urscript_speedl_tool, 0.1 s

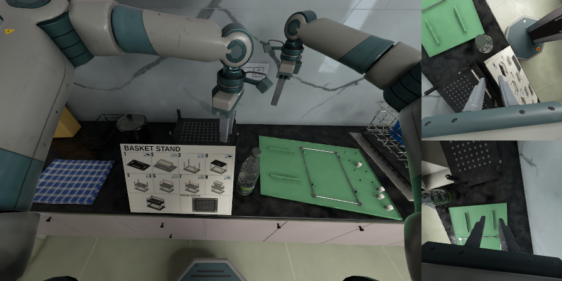R 279 352 581, 1 100 0, 41 -1 91, 34. L 52 352 367, 1 100 0, -42 1 -91, 34. Base. Head 0 46. Camera 1524, 0 72 69, 100 0 0

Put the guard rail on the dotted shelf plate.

speedl(in_tool([-0.006, 0.004, 0.003, 0.00, 0.00, 0.00]), a=5) # right
rq_move(186) # right
speedl(in_tool([0.006, -0.004, 0.001, 0.00, 0.00, 0.00]), a=5) # left
rq_move(186) # left
set_base([-0.041, -0.253, 0.10])
set_head([0.00, 0.00])
